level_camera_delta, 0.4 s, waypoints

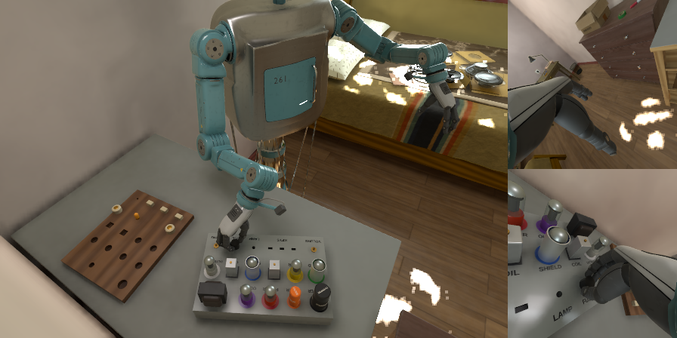R -74 738 455, 0 100 0, -83 0 -56, 18, tips 15 31 124, 24 64 125, 6 63 125. L 614 611 851, 0 100 0, -47 0 88, 96, tips 15 12 123, 21 -106 124, 4 -106 125. Base. Camera 816, -2 70 72, 100 3 0

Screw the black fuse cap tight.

R500500500500479500507t500496500i500504500m500504500 L500500500 B500500500
